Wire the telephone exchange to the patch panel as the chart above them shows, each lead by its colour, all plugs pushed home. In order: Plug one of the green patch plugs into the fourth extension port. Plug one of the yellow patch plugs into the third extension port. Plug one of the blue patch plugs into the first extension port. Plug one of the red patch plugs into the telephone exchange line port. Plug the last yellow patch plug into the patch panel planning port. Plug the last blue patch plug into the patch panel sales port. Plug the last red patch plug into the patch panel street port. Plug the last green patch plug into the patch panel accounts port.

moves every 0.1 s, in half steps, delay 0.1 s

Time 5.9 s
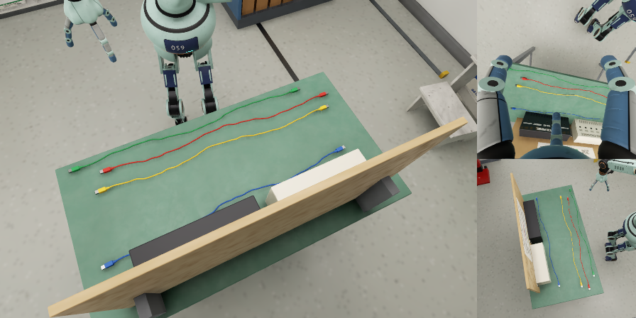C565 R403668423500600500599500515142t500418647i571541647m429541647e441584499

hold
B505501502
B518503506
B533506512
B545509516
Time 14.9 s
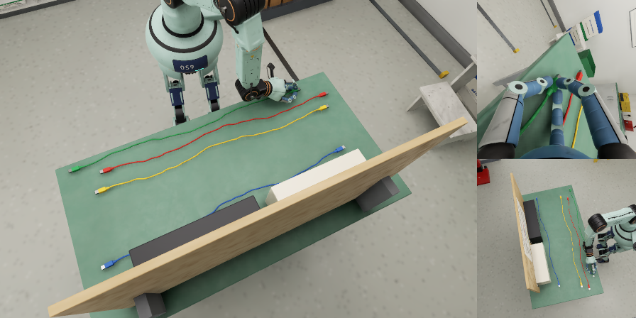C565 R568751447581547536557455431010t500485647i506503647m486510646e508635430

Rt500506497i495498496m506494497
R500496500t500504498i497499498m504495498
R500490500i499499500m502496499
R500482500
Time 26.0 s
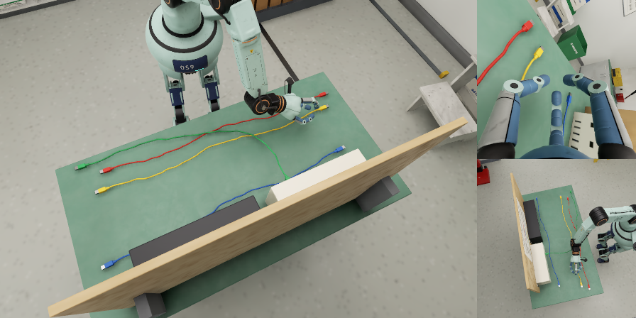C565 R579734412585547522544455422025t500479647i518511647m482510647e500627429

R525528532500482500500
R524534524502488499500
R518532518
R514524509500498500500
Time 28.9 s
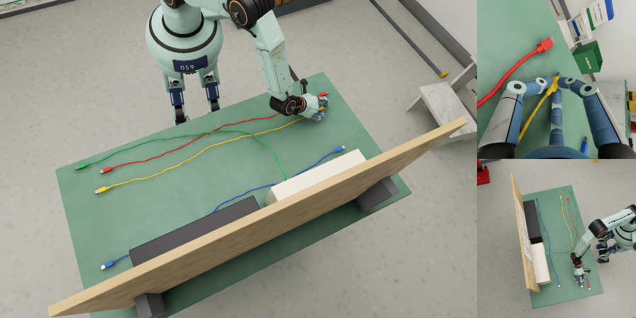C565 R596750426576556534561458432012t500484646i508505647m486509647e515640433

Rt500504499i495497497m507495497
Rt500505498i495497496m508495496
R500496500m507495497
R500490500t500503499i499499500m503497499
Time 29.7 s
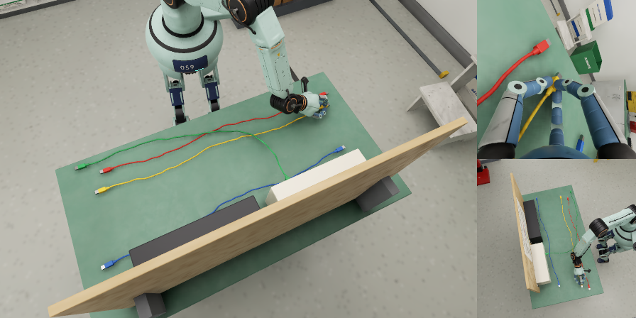C565 R596747426576556534561458432008t500484646i504502645m487508647e514638434

R502486499500500500500
hold
hold
R500480500t500505497i499499498m505495497
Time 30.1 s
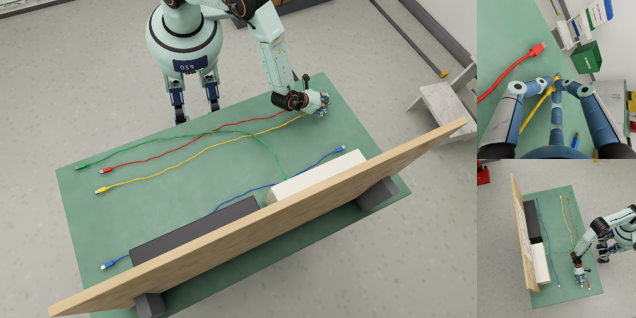C565 R596744426576556534561459432007t500484646i504502645m487508646e513635435

R500460496500504500500t500509496i494496496m509492495
R500450482500512500500t500511495i491495494m513491493
R500452466501520497500t500511495
R501458450501528497500i493495495m512490492
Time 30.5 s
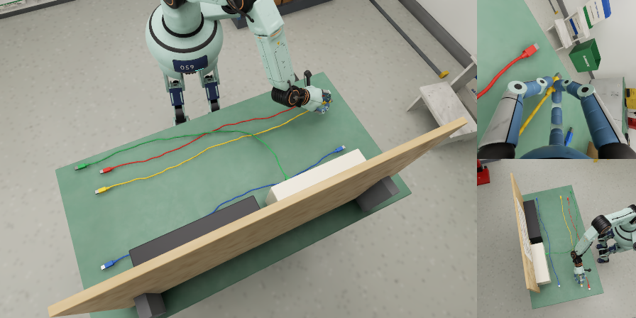C565 R596737424577556530558459430005t500485646i503501644m488508646e511629436

R501468441499532498500
R500472439499534498500
R500474439499536498500t500511494i492495494m513489491
R500474439499536498500t500513493i490494493m515488490
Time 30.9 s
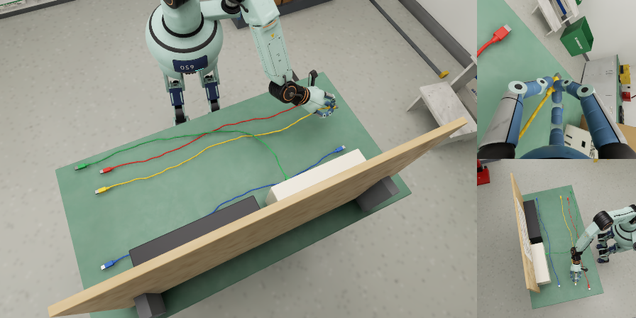C565 R596729411583555512540458418005t500486646i502501644m488508646e507623437

R498476440499536498500t500515492i489493492m516487489
R496478444499536498500i488492491m517486488
R489482445499536498500
R484488447499536498500i489493492
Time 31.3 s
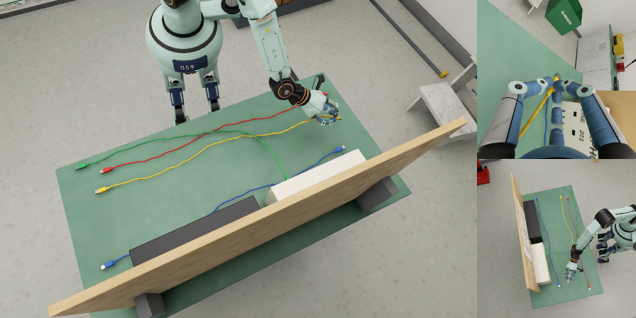C565 R596724397584554489516457411004t500486646i502501644m488508646e505620439

R478492448499536498500
R473498453499536498500
R468500456499536498500
R463506458499536498500
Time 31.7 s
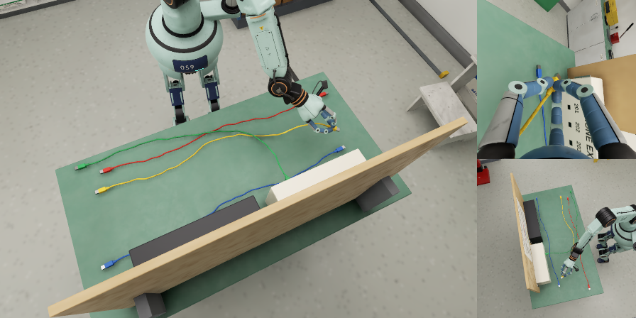C565 R590722386579552467491457410004t500486646i502501644m488507646e504618440

R457510461499536498500
R451514462499536498500
R448518464499536498500
R444522466499536498500
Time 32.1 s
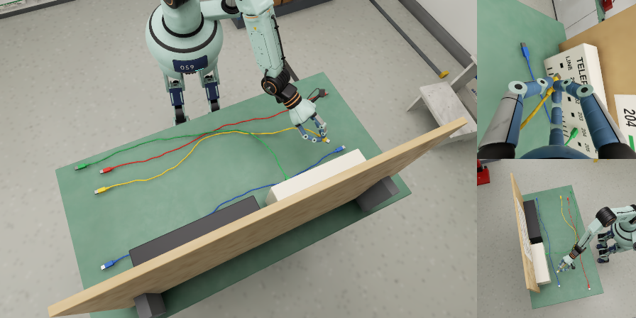C565 R580724376568551447466458416004t500486646i502501644m488507646e503617440

R441526468497538499500
R441524469497536499500t500516491i490494493m517485487
R444522470499534498500
R453520470499530498500
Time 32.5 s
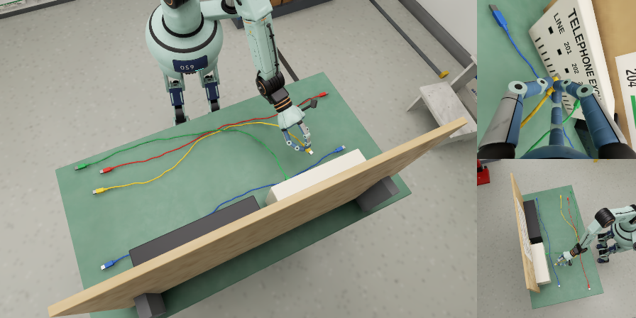C565 R567729369552550431445458428004t500486646i502501644m488507646e504620438

R463520467499526498500
R481514463499518498500
R495512460500512500500
R505508466
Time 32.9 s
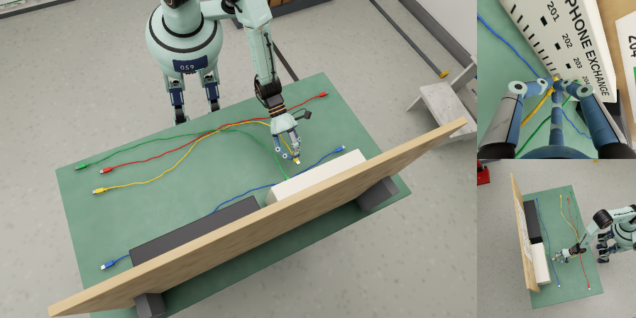C565 R558733362539549422431459440004t500486645i502501644m488507646e505623436

R508504476498502501500
R505502488
Ri491494494m517484487
hold
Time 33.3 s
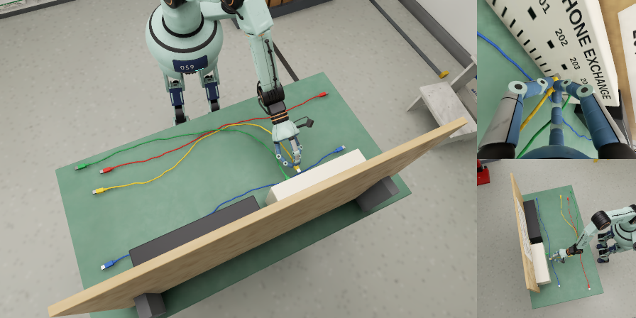C565 R559734356536549421430458442004t500486645i502501644m488507646e506627434

hold
R504498495498504501500
R510498488494506501500
R511500487494506501500
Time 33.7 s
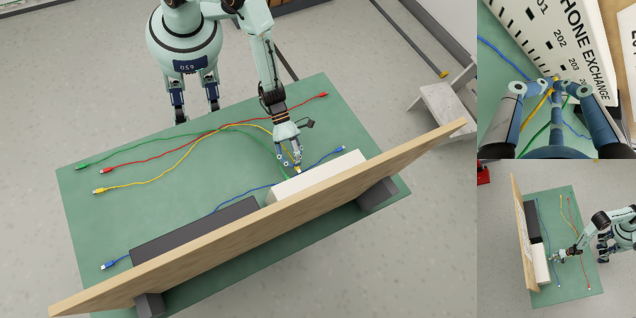C565 R560733355535548419429457444004t500486646i502501644m488507646e507627434

R510500488495504503500
R507498487
R505498488497502499500t499516491i492494495m517484487
R505500488
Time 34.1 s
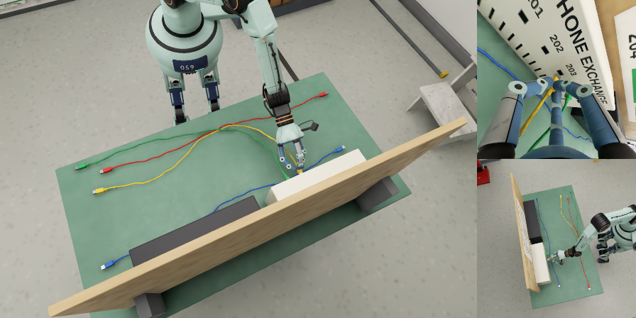C565 R562733352532546417428455447004t500486646i502501644m488507646e509629434

R506500490500500500500
R504500491
R503500492
R503500492
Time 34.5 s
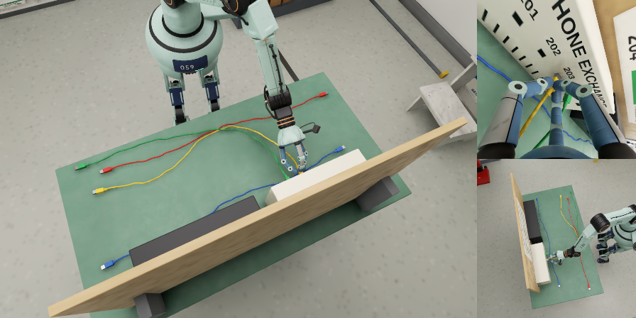C565 R563733350532545417428455448004t500486646i502501644m488507646e509631433

hold
Rt499516491i493495495
R501502497
R502502495t499520488i490494492m520482483
R504502491t499522486i487492490m523480480
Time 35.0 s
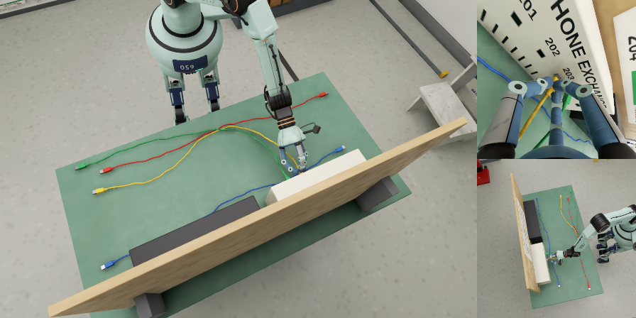C565 R563733350532545417428455448004t500486646i502501644m488507646e509631433

R508502485t499522486m524480480
R509504482t499522486
R510504479t499521487
hold
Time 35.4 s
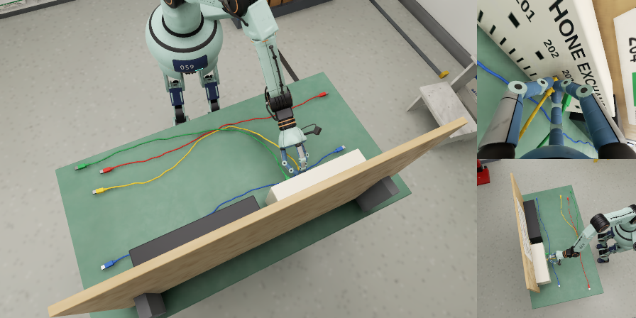C565 R563733349532545417428455447003t500486645i501501643m488507646e509632433

hold
R502504495t500519489i480489483m526485481
R500502500
R498502501
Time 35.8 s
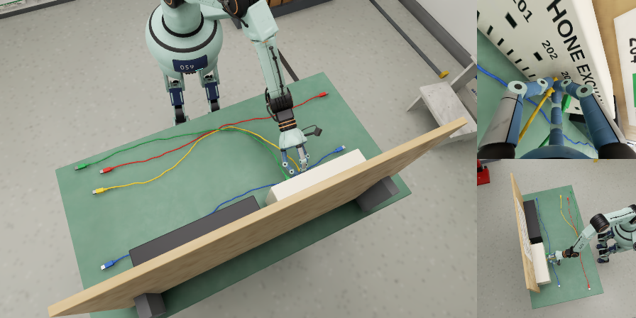C565 R564733348532545417428455448003t500486645i501501643m488507646e509632433

R499502503
hold
hold
Rt500510495i489494492m513491492
Rt500499500i499500500m501500500
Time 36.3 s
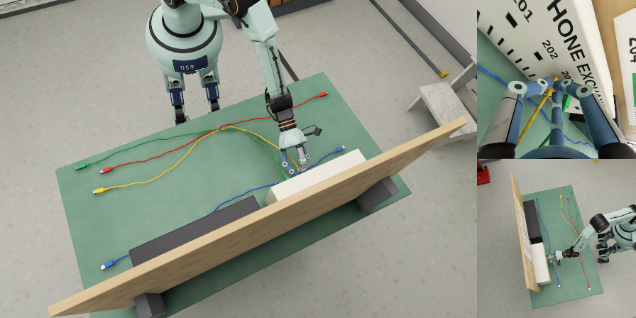C565 R564733348532545417428455448003t500486645i501501644m489508646e509632433

Rt500498500i502501500m498501500
R500500500t500496500i504502500m497502500
hold
Ri502501500
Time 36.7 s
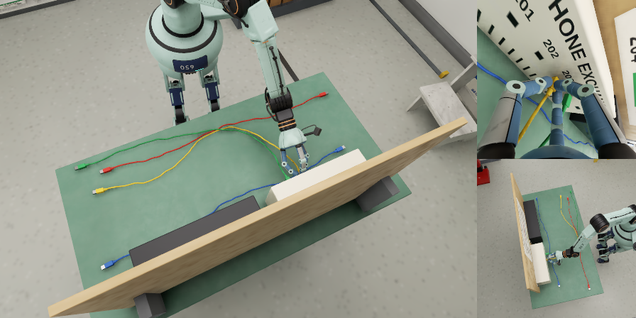C565 R564733348532545417428455448009t500483645i503502644m486510646e509632433

Rt500501500i508505501m499500500
Rt500501501i509506502
R496490506t500500501i509505502m499499500
R491474518t500499501i506503502
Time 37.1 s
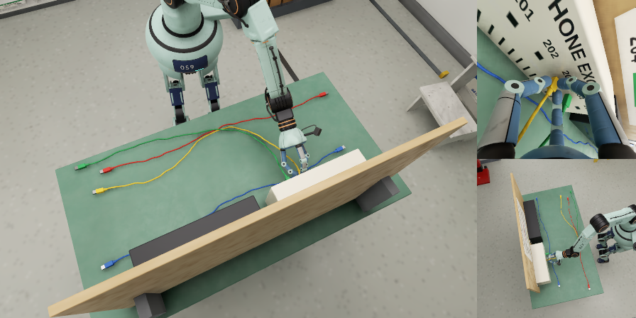C565 R564733348532545417428455448016t500482646i510506645m485510646e509632433

R492466524500494500500t500497500i505503501m497501500
R499470528500486500500t500497500
R507482523500476500500m498501500
R516494519500468500500
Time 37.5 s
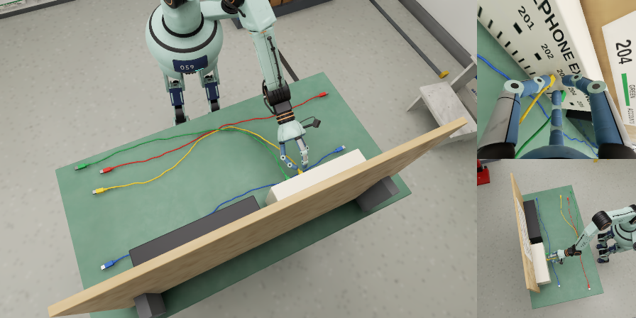C565 R563727353536545418431454444024t500480646i517510646m483510646e506625435

R522504516502466499500
R523506515503464501500
R523506515501462502500
R521506514500462500500
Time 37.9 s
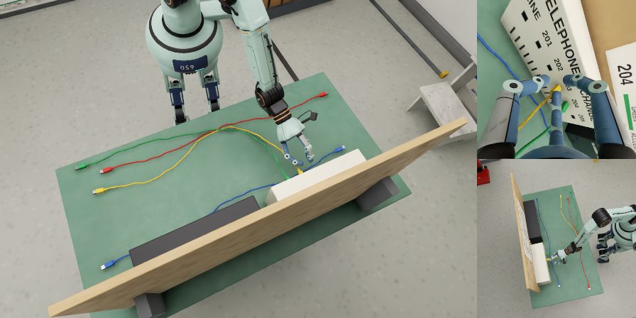C565 R568727357555546430447455428026t500479646i518511646m482511646e502623433

R523508515502462499500
R523508515502462499500
R523508515502462499500
R523508513502462499500
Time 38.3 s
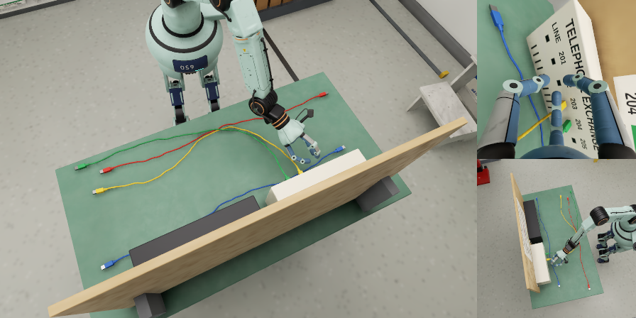C565 R573728361572546448469455416026t500479646i518511646m482511646e499626430

R523508513500462500500
R523508513500462500500
R525510514502462499500
R525510514502462499500
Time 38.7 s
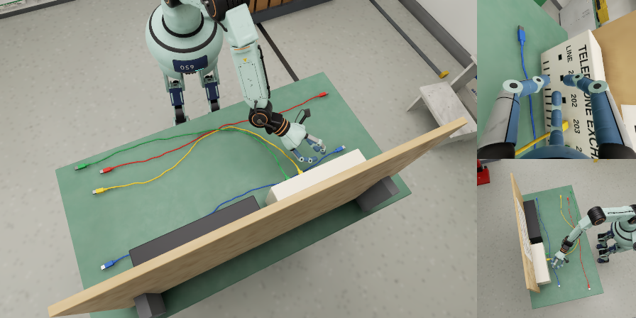C565 R579730365584546471494455411026t500479646i518511646m482511646e497630425

R523510515501462502500
R523508515501462502500
R525508514500462500500
R524510512500464500500
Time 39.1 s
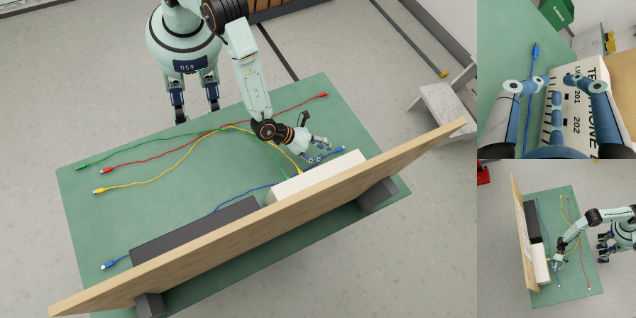C565 R585732368588547495519456412026t500479646i518511646m482511646e498638421

R524512512502466499500
R524514512502470499500
R524522512500476500500
R526532511500482500500
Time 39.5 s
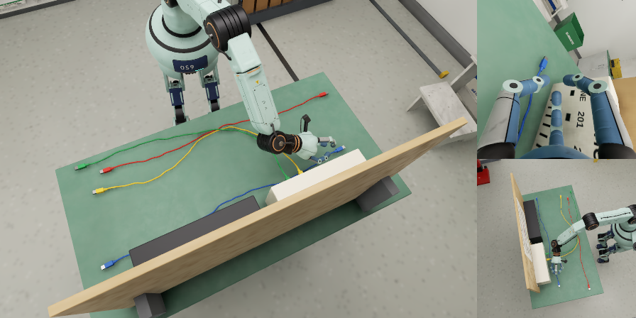C565 R590735372586547518541456420026t500479646i518511646m482511646e500651418

R525536510500490500500
R520532508499496498500
R512520505
hold
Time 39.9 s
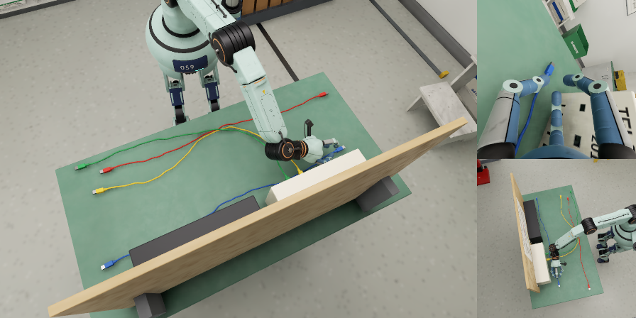C565 R595742374584547526548456424026t500479646i518511646m482511646e504662417

hold
hold
R512506505
R523512510500502500500
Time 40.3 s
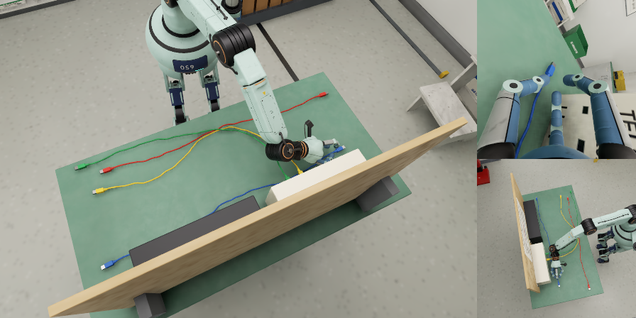C565 R596743374585547526548456424026t500479646i518511646m482511646e504663418

R530516514
R530516514500502500500
R526516511
R522516509500502500500
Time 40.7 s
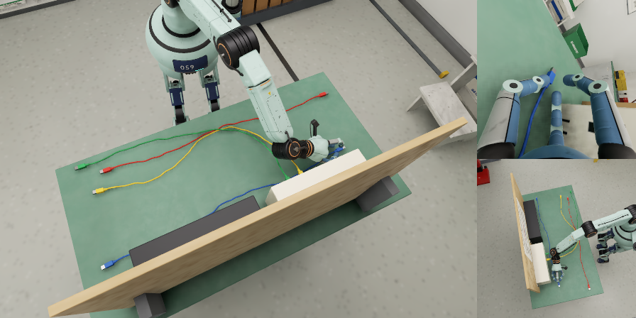C565 R602746377585547525547456423026t500479646i518511646m482511646e507667419

R517518507
R512516505
R508514503
R505512502
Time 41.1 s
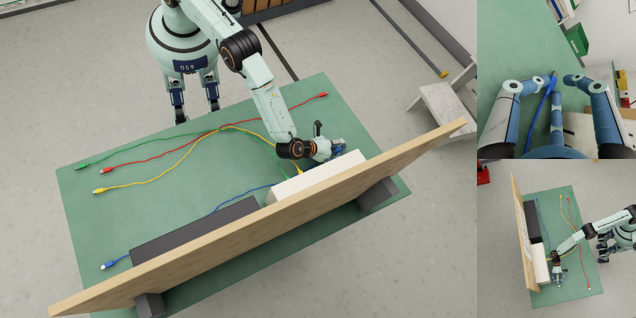C565 R606750378585547525546456423026t500479646i518511646m482511646e509671420

hold
hold
Rt500503501i496497500m502497501
hold
Rt500504500m503496500
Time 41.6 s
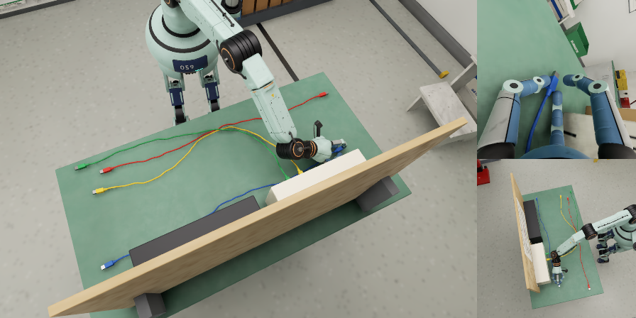C565 R606750378585547524546456423023t500481646i517510646m484511646e510672421

Rt500505500i496498500m504496500
Ri496498500m504496500
Rt500499500i496498500m499498500
Ri496497500
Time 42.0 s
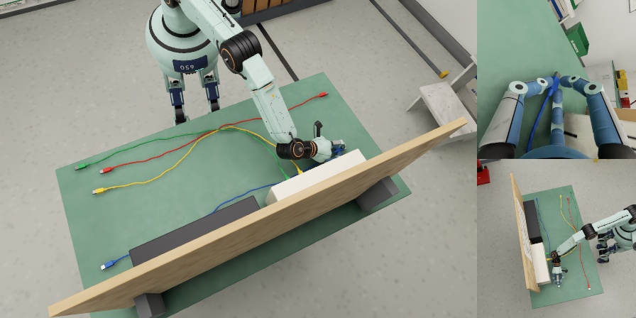C565 R606751378585547524546456423014t500485647i512507647m487510648e510672421

Ri496497500
Ri496497500
Ri495498500
Rt500501500i498500499m501497499
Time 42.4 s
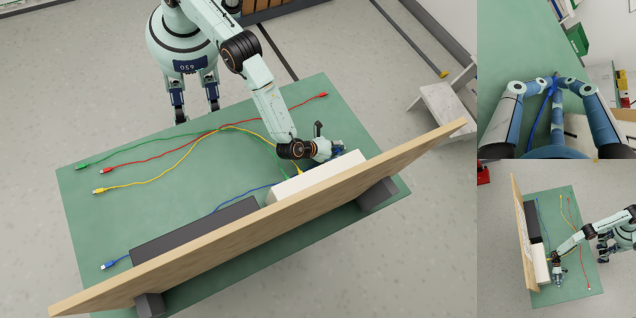C565 R606751378585547524546456423011t500484646i508504647m487510647e510672421

Rt500504499i496498497m506495497
Rt500505498i495497496m507494496
R498496501t500506498i495497497m507494496
R499490503t500504498i498499499m504495498
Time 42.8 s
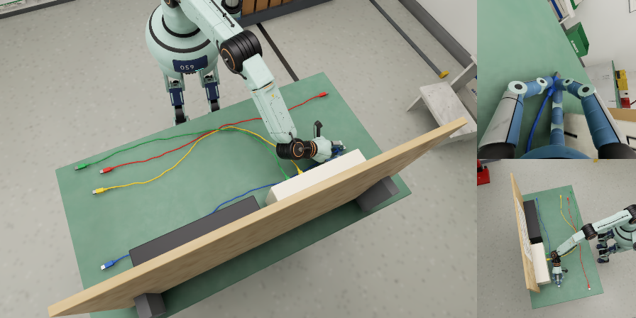C565 R606751378585547524546456423007t500485646i504503645m488509646e510672421

R499482503
R498478505
R496476506i499499500
R497478504
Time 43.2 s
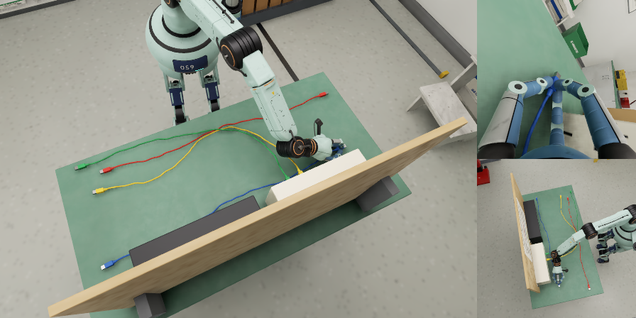C565 R606747379585547524546456423007t500485646i504502645m488509647e510668421

R499486503
hold
hold
hold
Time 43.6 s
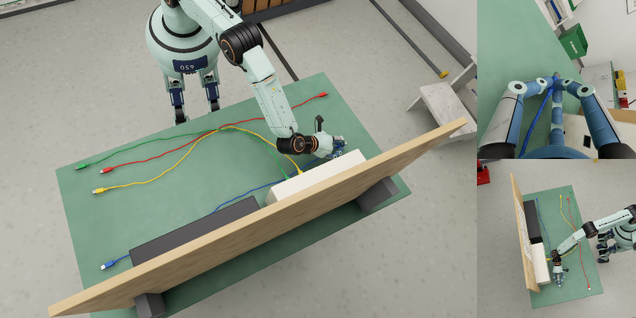C565 R606744380585547524546456423007t500485646i504502645m488509647e509664421

R500480500t500507497i495497497m508493496
R499460498500504500500t500511495i491494493m513490492
R493458499500514500500i490494493
R487466500500522500500t500512495
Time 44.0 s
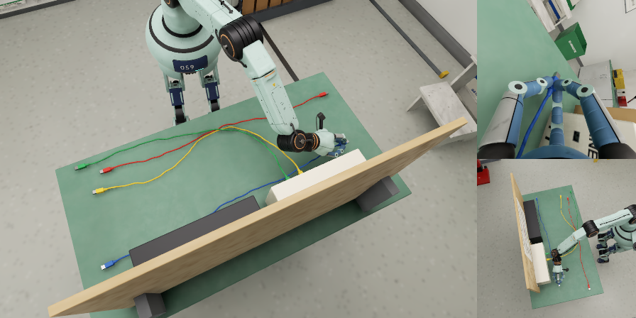C565 R605739379586547522544456422005t500485646i503501644m489508646e509660421

R482478500500528500500t500512494i491495494m512490492
R479492499500534500500
R479498498499536498500
R479498498499536498500
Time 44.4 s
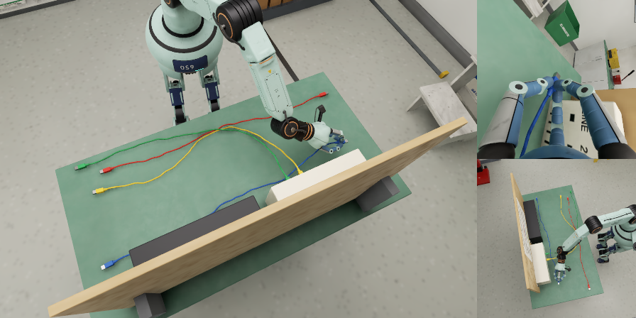C565 R601735379589546502525456414005t500486646i503501644m489508646e507645424

R479498498500536500500
R479498499500536500500
R479498499499536498500
R479498498499536498500
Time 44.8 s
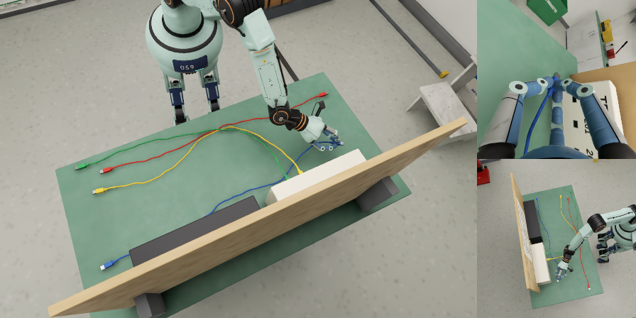C565 R597734378586545478500455411005t500486646i503501644m489508646e507636429

R480498497500536500500t500513493i490494493m514488490
R480496497500538500500t500514492i488493491m516487488
R481496498499538498500t500516491i487492490m518485487
R480496497499538498500
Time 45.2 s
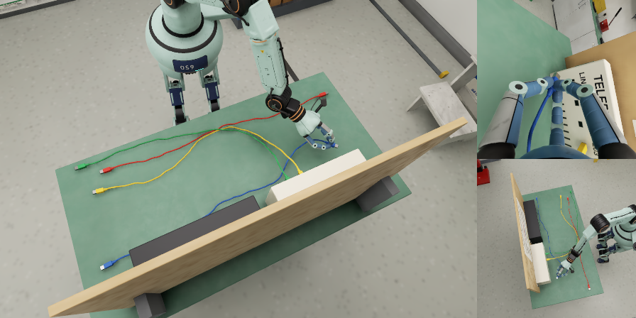C565 R592734377577544455475455414004t500486646i502501644m489508646e509631434

R480498497500536500500m517486488
R482498496500536500500
R482498496499538498500
R483496498497538499500
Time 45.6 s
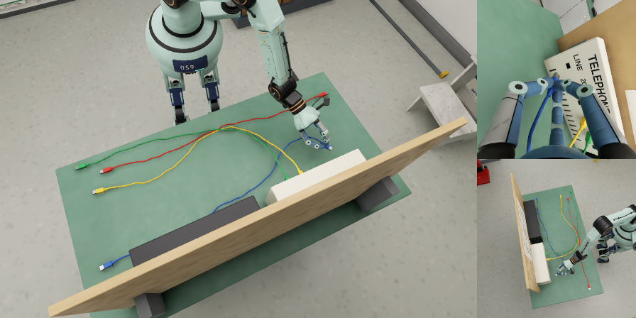C565 R587733376563544436453456424004t500486646i502501644m489508646e513629439

R483496498497536499500
R484496495499536498500
R487498493499532498500
R491498491499526498500i488493491m517485487
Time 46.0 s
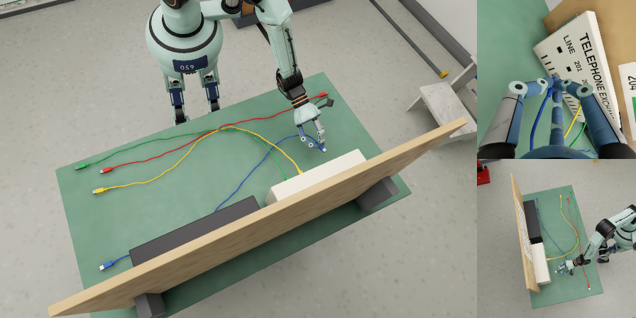C565 R582733375544543421434456439004t500486646i502501644m489508646e518629444

R501502479499520498500t500514493i490494494m514486490
R510502468500514500500t500511494i493496496m511488492
R513502469500508500500
R510502475t500512494
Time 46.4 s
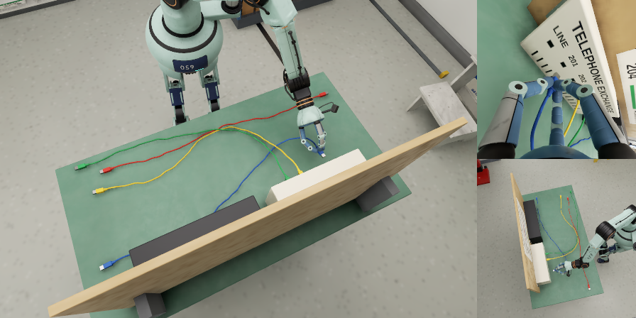C565 R582733370533543416427456448005t500485646i502501644m489508646e521632445

R504502487
hold
hold
R505498493500506500500
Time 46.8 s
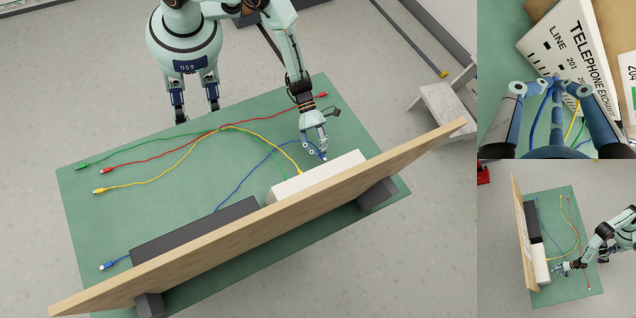C565 R583733367533543416426456449005t500485646i502501644m489508646e521634444

R510498488500510500500
R510500488500510500500
R510500488500508500500
R508500489
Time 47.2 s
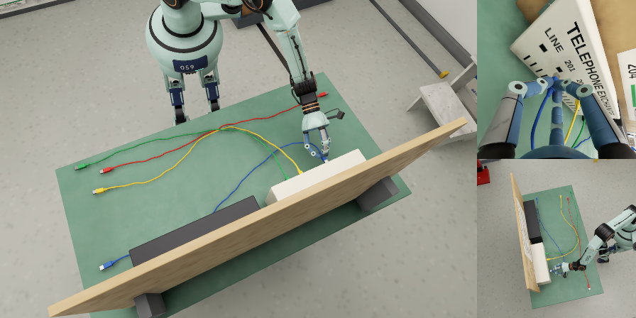C565 R585733365528543414423456453005t500485646i502501644m489508646e522636444

R505500488
R505500488
R504500491i494496496m511487492
R504500491
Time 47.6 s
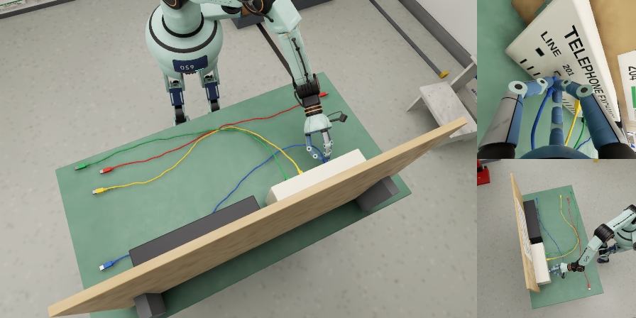C565 R586733362527543414423456454005t500485646i502501644m489508646e523637443

R504500491
R504500494
Rt500514493i492495495m513486491
Rt500516491i491494493m515485489
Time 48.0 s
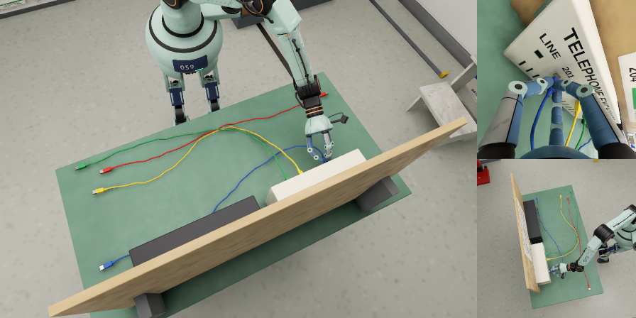C565 R586733361527543414423456454004t500485646i502501644m489507646e523638443

Rt500517490i489493492m517484487
R502500495t500520488i486492489m520483484
R503500489t499522487i483490487m523481481
R507500483i483489486m524481480
